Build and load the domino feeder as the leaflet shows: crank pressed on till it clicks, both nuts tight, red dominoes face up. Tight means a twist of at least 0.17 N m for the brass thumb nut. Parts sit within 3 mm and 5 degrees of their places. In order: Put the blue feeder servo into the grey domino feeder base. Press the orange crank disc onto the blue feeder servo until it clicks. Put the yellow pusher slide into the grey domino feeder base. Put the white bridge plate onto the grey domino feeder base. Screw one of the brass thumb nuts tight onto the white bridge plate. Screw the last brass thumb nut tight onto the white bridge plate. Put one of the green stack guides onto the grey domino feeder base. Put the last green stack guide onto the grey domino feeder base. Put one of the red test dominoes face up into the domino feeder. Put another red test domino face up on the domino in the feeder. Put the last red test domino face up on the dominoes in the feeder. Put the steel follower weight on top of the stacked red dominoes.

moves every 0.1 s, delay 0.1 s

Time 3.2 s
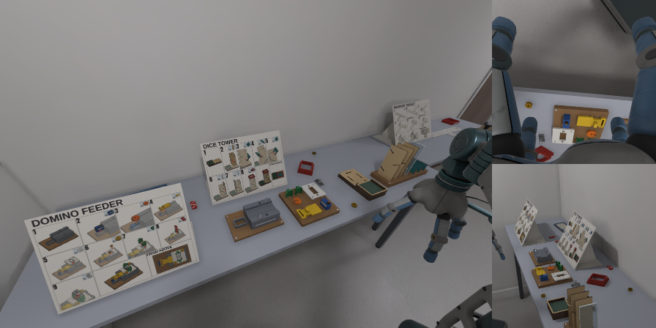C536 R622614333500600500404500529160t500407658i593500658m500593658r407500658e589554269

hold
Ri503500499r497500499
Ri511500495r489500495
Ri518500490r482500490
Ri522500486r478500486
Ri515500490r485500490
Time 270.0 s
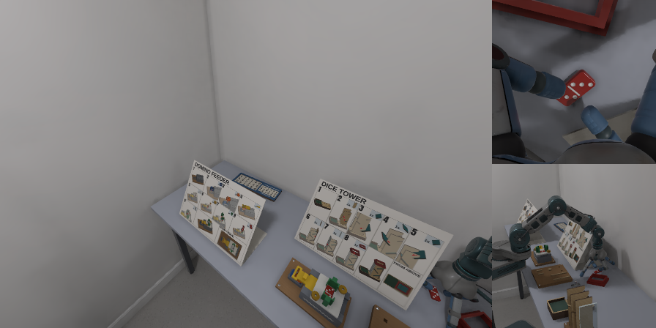C536 R671693319500600500409500542030t500475627i624500638m500525627r376500638e630583280

R500508500
R500507500
R500507500r499500499
R500509500r499500498
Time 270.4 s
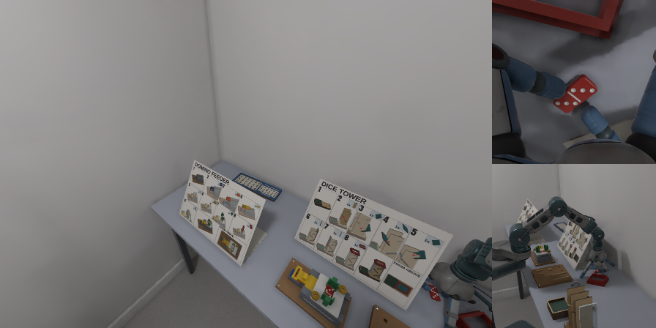C536 R671695319500600500409500542030t500475627i625500637m500525627r376500638e631584281

hold
R499507498
Ri496500504r502500502
Ri495500505
R499506499t500505500i496500504m500495500r504500504
hold
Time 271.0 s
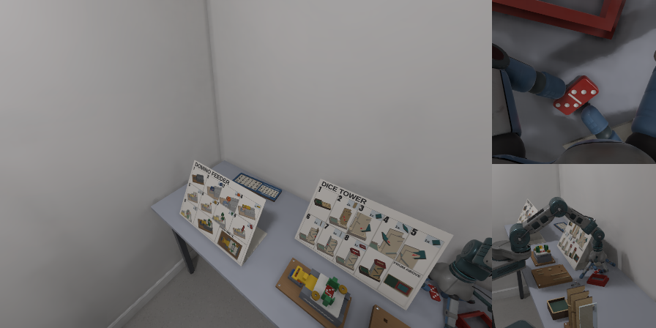C536 R672696319500600500409500542030t500475627i627500635m500525627r372500634e631585281

Rt500505500i497500503m500495500
Rt500505500m500495500
Rt500505500m500495500
Rt500501500m500500501
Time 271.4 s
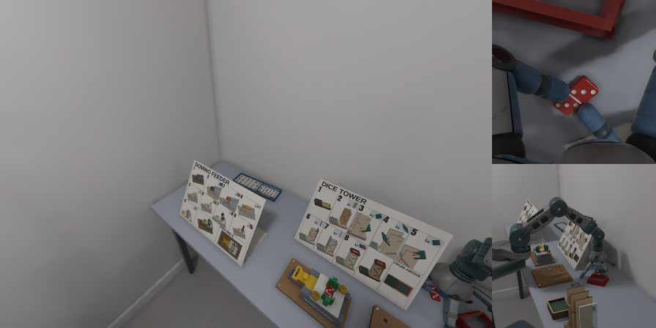C536 R672696319500600500409500542019t500481628i627500635m500519627r372500634e631585281

Rt500501498i496500504m500498498
Ri493500507m500497497r507500507
hold
Rt500502499
R499506499r507500507
R499501499m500497498
R499496499
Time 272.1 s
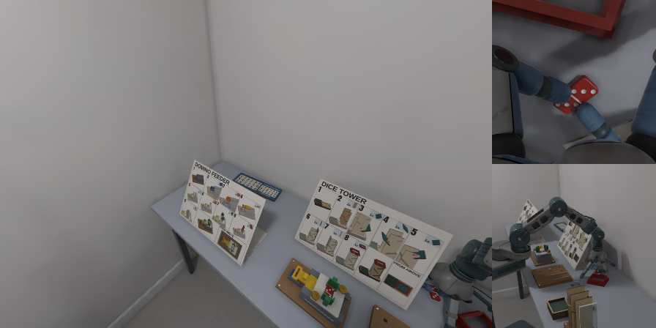C536 R672696319500600500409500542016t500483627i627500636m500518627r373500635e631585281

R499492499i493500507r507500507e497497494
R499489499i493500506r507500506
R500486499i492500506r508500506
R500485500i493500505r507500505
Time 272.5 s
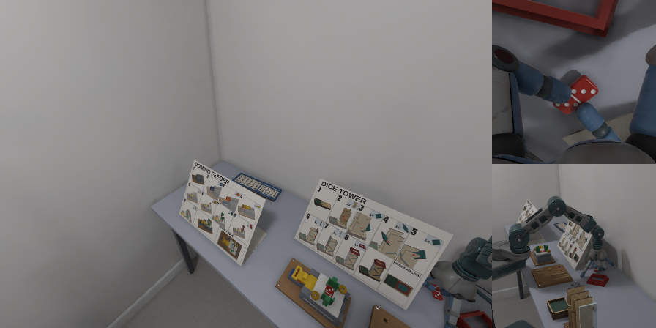C536 R671692318500600500409500542016t500483627i618500643m500518627r381500643e629583279

R500490501i493500505r507500505
Ri493500505r507500505
Ri493500505r507500505
Ri493500505r507500505
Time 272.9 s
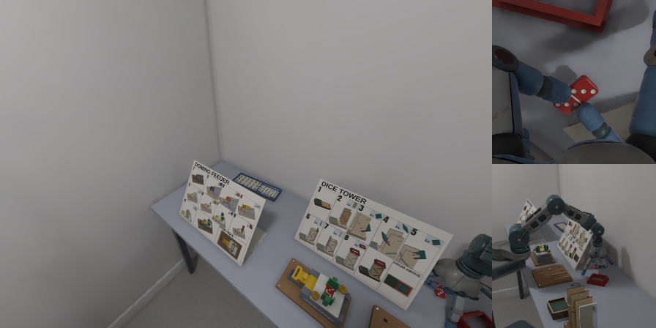C536 R671689319500600500409500542016t500483627i610500649m500518627r390500649e628581278

R501498499i494500504r507500504
R505492495i497500501r503500502
R509484489i501500499
R511478480i501500499r501500500
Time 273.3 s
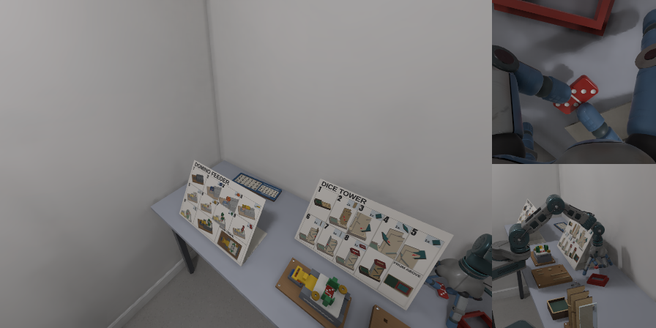C536 R672686317500600500409500542016t500483627i603500653m500518627r396500653e628581277

R510474474i497500502r500500499
R498471468
R484469465500501500500r503500501
R473470465500503500500i500500499r506500503
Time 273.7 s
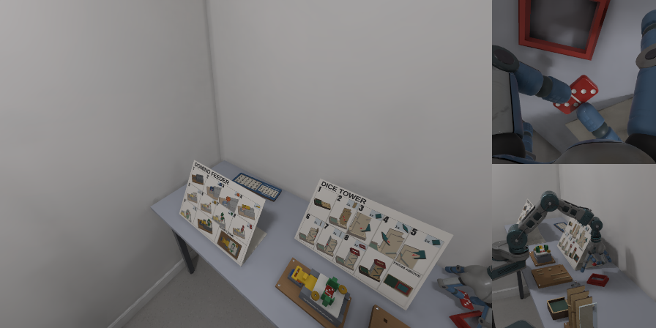C536 R673675305500600500409500542016t500483627i602500654m500518627r397500653e626574268

R468471467499504501500
R462473471499505501500i500500499
R458475475499506501500i496500502
R453477480499507501500
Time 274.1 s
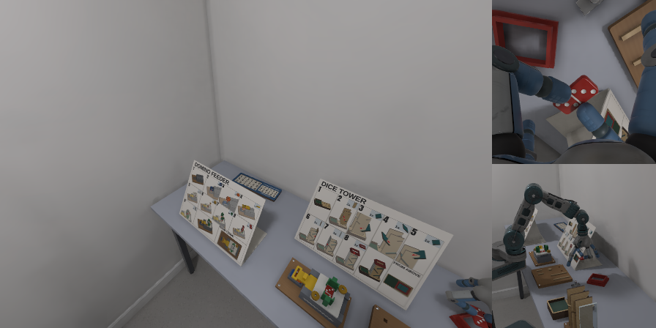C536 R659663292501600500412501548016t500483627i601500654m500518627r402500656e613562254

R451480486500507501500
R448483494500507501500
R446486500499507501500
R445490506499506502500
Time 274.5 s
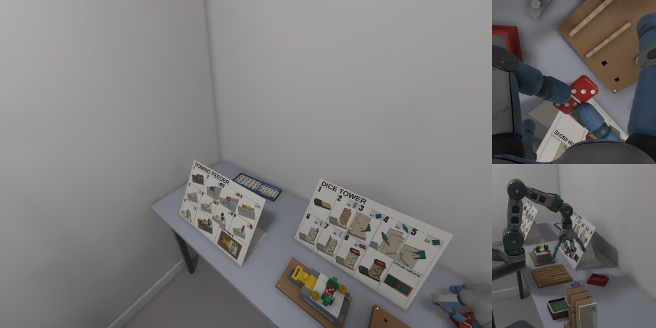C536 R638654287502600500418501557016t500483627i598500656m500518627r402500656e596555241

R445493510499505502500
R446495514
R446498517500502501500
R446501520
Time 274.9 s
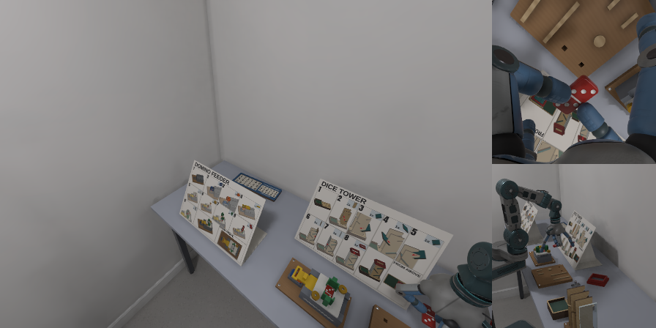C536 R615651291501600500422501562016t500483627i598500656m500518627r402500656e587554233

R447503523
R448505525
R449507526
R449509525
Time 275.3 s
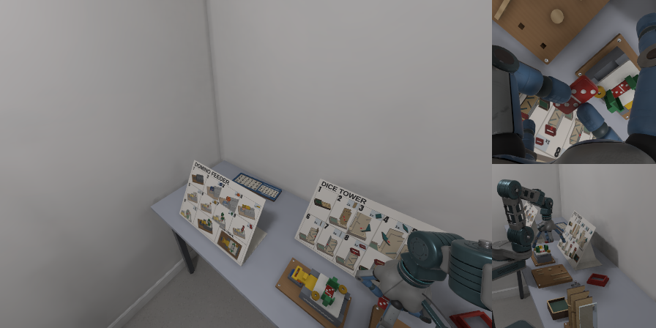C536 R593653301501600500422501563016t500483627i598500656m500518627r402500656e589554235

R450512524
R456519522e492499540
R465525518
R478528509
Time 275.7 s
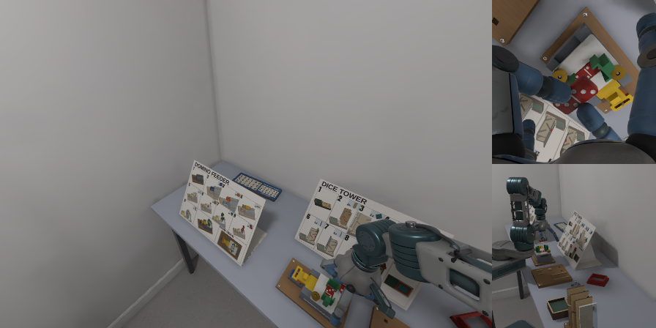C536 R574660310501600499422502563016t500483627i598500656m500518627r402500656e589554250

R489525506
R497516503
hold
R500500500
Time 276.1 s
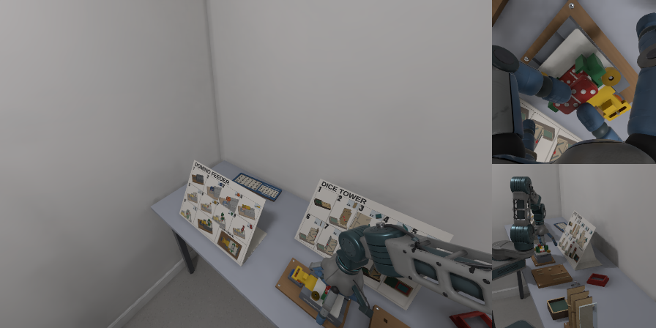C536 R569668312501600499422501563016t500483627i598500656m500518627r402500656e586555261

hold
hold
R500501500
R500503501499499499500
R500504501
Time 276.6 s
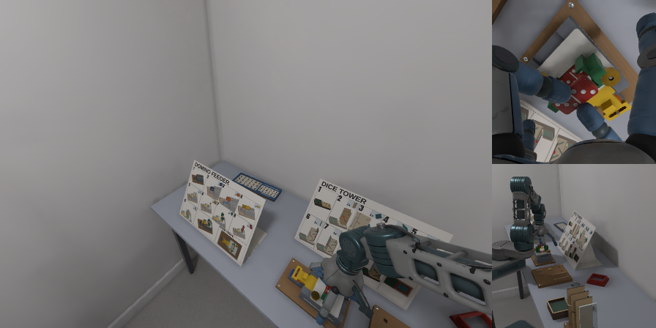C536 R569668312500600500422501562016t500483627i598500656m500518627r402500656e586555261

R500503500
R500503499
R500504500
R500505501
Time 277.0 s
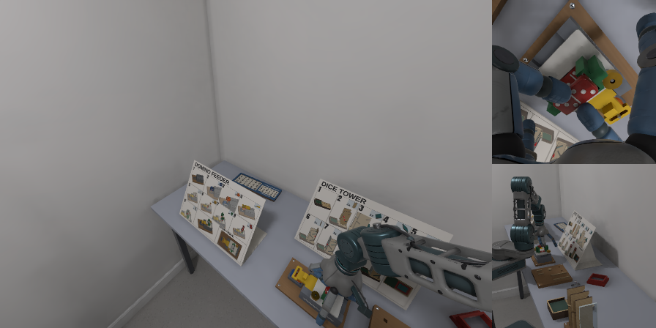C536 R569670312501600499421502562016t500483627i598500656m500518627r402500656e585555263

R500505500
R500505499
R500505500
R500506501
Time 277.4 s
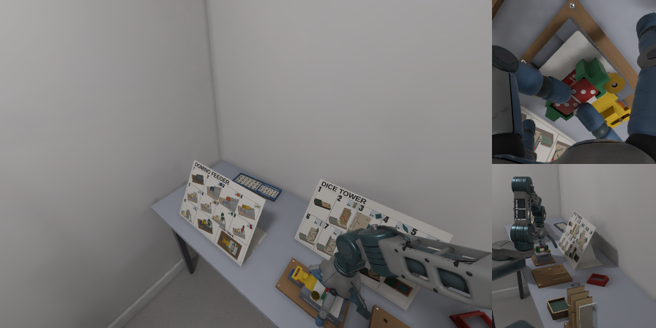C536 R569672312501600499421502562016t500483627i598500656m500518627r402500656e585556265

R500506500
R500505499
R500505500
R500506500
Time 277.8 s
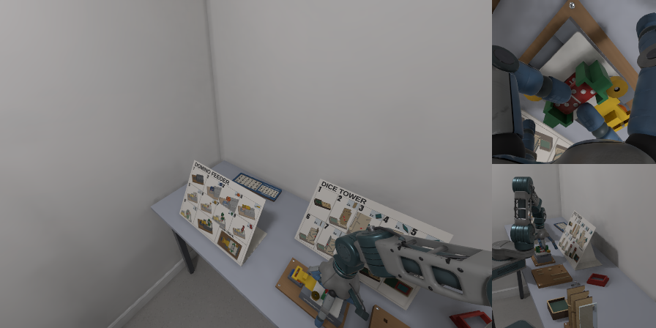C536 R569675312501600499421502562016t500483627i598500656m500518627r402500656e584556267

R500506500
R500505500
R500505500
R500506500
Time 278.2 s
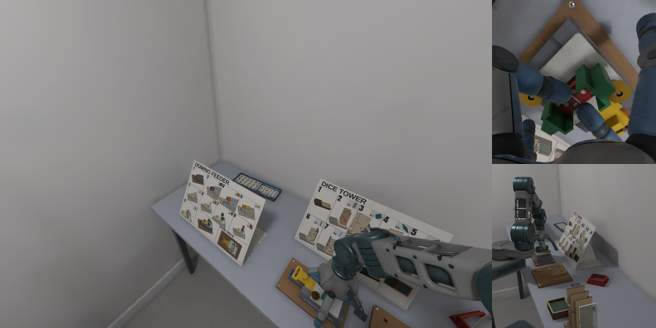C536 R569677312501600499421502562016t500483627i598500656m500518627r402500656e583557269

R500506500
hold
hold
hold
hold
